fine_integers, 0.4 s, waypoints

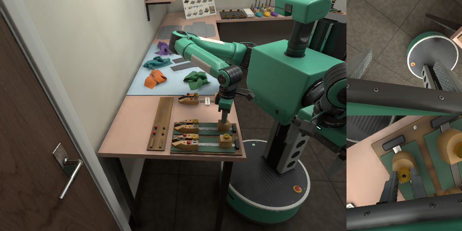R 395 25 899, 1 0 -100, 68 74 1, 22. L 398 399 1058, 0 0 -100, 0 -100 0, 110. Base. Camera 828 599 1492, -25 -74 -63, -93 37 -7
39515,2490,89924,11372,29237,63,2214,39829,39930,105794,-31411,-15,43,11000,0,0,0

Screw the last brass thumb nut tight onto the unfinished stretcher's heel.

39279,2525,89688,23831,20482,-30,90,39837,39930,105812,-31402,-15,24,11000,-6,9,4
